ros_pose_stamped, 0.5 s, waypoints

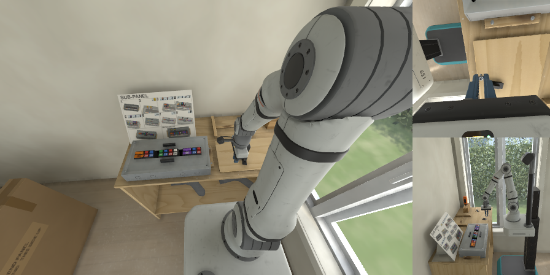R 354 -34 109, 0 -1 -100, 100 0 0, 10. Base. Head -5 49. Camera 1 143 694, 65 -6 -75, -9 -100 0
pose: {position: {x: 0.3542, y: -0.0340, z: 0.1093}, orientation: {x: 0.709, y: 0.706, z: -0.004, w: 0.001}}
gripper: {position: 0.0098}
base: {forward: 0.0000, left: 0.0000, turn_left: 0.000}
head: {pan: -0.086, tilt: 0.856}

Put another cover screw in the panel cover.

pose: {position: {x: 0.3506, y: 0.0910, z: 0.1084}, orientation: {x: 0.709, y: 0.706, z: -0.006, w: -0.001}}
gripper: {position: 0.0000}
